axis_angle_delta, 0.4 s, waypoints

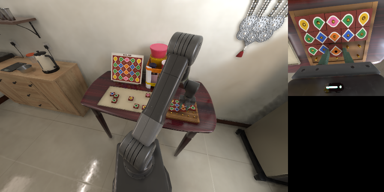R 394 -392 63, 0 0 -100, -33 -95 0, 43. Base. Camera -88 -11 733, 70 -8 -71, -11 -99 0

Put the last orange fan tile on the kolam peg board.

position: 0.1 0.1 -0.5; rotation: 0.04 -0.19 0.98 0.1; gripper: 3.4
base: 0.0 0.0 0.0
